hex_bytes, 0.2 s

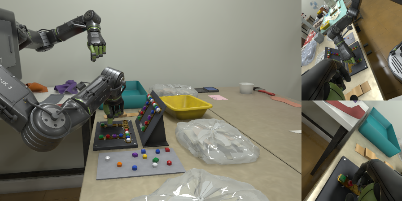R -156 317 916, 0 100 1, -16 -1 99, 11, tips 17 28 106, 17 65 108, 7 44 74, -10 40 66, -22 39 60. L -259 100 1159, 0 100 0, -31 0 95, 17, tips 17 -25 106, 17 -70 108, 6 -44 74, -10 -40 66, -21 -39 59. Base. Camera 1098, 0 23 97, 100 0 0

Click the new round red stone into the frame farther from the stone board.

7C57817227FB7FE7ACDC98008008007FE80E7FF8008008008008008008008008007F17FC805800800800D1A800800800800800800800800800800800800800800800800800800
